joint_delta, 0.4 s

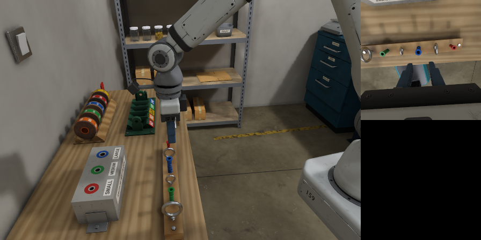R joints 30 23 108 0 49 -21, 485 -249 157, 0 0 -100, -16 -99 0, 33. Torso joints 532. Base. Camera 588 312 535, -20 -84 -50, -97 25 -4

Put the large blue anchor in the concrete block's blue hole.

R494521507504470505500 B500500500
